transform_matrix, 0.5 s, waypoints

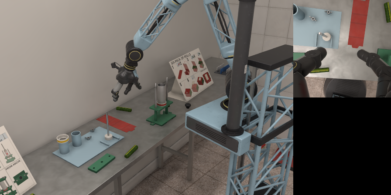R 572 304 1046, 38 6 -92, 27 -96 5, 64, tips 0 -45 176, 30 122 159, 0 42 178, -30 122 159. Base. Camera -696 1162 1729, 70 -57 -42, -64 -77 -1
matrix: 0.886 0.273 0.376 0.572 0.271 -0.961 0.060 0.304 0.377 0.049 -0.925 1.046; gripper: 0.064; thumb: 0.000 -0.045 0.176; index: 0.030 0.122 0.159; middle: 0.000 0.042 0.178; ring: -0.030 0.122 0.159
base: 0.000 0.000 0.000

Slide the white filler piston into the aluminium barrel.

matrix: 0.834 0.406 0.374 0.578 0.398 -0.912 0.102 0.372 0.382 0.064 -0.922 0.997; index: 0.030 0.126 0.156; middle: 0.000 0.043 0.178; ring: -0.030 0.125 0.157
